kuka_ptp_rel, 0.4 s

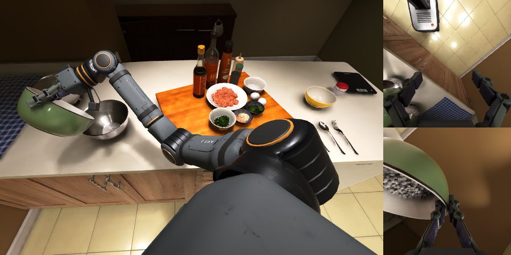R joints 42 -1 82 65 -81 1, 660 -3 322, 34 90 -26, -49 41 77, 6. L joints 3 142 113 141 -75 15, 404 338 379, 0 0 -100, 0 100 0, 106. Torso joints 812. Camera 107 -54 639, 41 -45 -79, -74 -67 0

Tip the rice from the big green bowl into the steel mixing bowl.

R: PTP_REL {A1 -1.64, A2 3.60, A3 -1.96, A4 10.21, A5 5.33, A6 0.21}
R: GRIP(0.4)
